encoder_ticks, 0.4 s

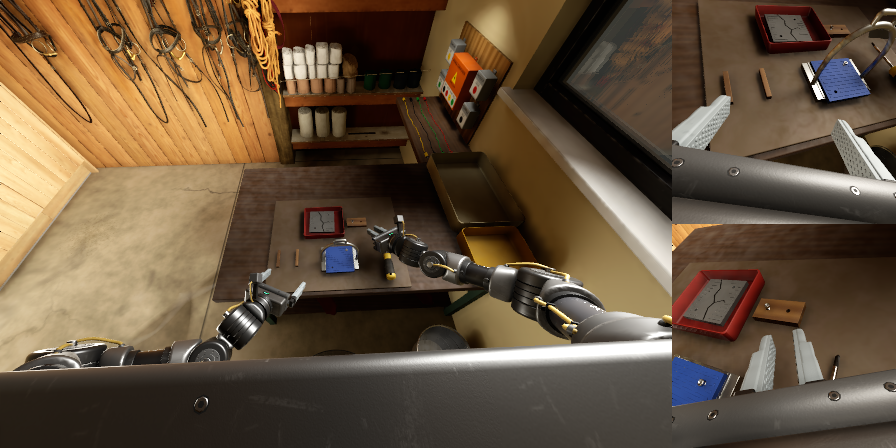R joints 32 32 -78 76 10 -15 -121, 601 -165 69, 74 42 -52, 46 -89 -7, 21. L joints 16 40 -89 115 47 -40 -153, 399 144 119, 75 -33 -57, -40 -91 0, 110. Torso joints 934. Base. Head -2 55. Camera 122 -3 818, 57 -2 -82, -4 -100 0
2416,2416,1165,2916,2160,1874,672,21,2230,2503,1034,3355,2578,1590,308,110,934,0,0,2048,2020,2679

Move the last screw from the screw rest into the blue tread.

2474,2316,1150,2799,2099,1859,657,21,2229,2503,1034,3356,2579,1590,306,110,934,0,0,2048,2019,2679
